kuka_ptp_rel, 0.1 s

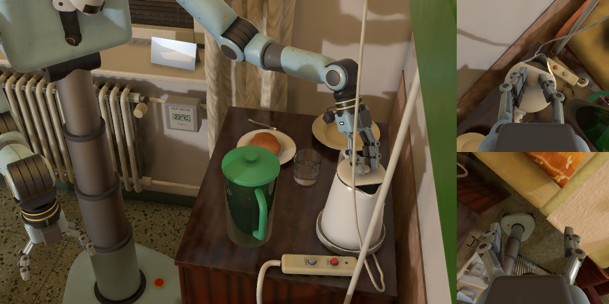R joints 29 0 85 0 -115 0, 516 -241 242, 0 0 -100, 0 -100 0, 104. L joints 33 28 63 34 -65 -19, 649 471 243, 57 -5 -82, -8 -100 0, 23. Torso joints 706. Camera 1264 -321 1075, -65 42 -64, 55 83 -1

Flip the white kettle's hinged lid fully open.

L: GRIP(13.2)
